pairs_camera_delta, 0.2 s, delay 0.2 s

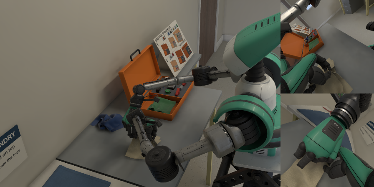R -24 201 1555, 7 86 51, -42 49 -77, 2, tips 16 41 122, 23 58 125, 6 57 124, -10 43 56, -22 41 51. L 52 215 1525, 7 86 51, -43 49 -76, 0, tips 16 -43 122, 24 -57 124, 6 -57 124, -10 -43 56, -22 -42 51. Base. Camera 1838, -6 -86 -51

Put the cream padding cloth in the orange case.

R: position x=-17 y=-38 z=-24 rotation rx=+0.0 ry=+0.1 rz=-0.1 grip=-2 thumb thumb_x=+1 thumb_y=+10 thumb_z=-4 index index_x=-1 index_y=-6 index_z=-2 middle middle_x=+0 middle_y=-4 middle_z=-2 ring ring_x=+0 ring_y=+0 ring_z=+0 little little_x=+0 little_y=+0 little_z=+0 | L: position x=-18 y=-38 z=-24 rotation rx=-0.1 ry=+0.0 rz=+0.0 thumb thumb_x=+1 thumb_y=-9 thumb_z=-4 index index_x=-1 index_y=+5 index_z=-2 middle middle_x=+0 middle_y=+5 middle_z=-2 ring ring_x=+0 ring_y=+0 ring_z=+0 little little_x=+1 little_y=+1 little_z=+0 | base forward=+0 left=+0 turn_left=+0.0
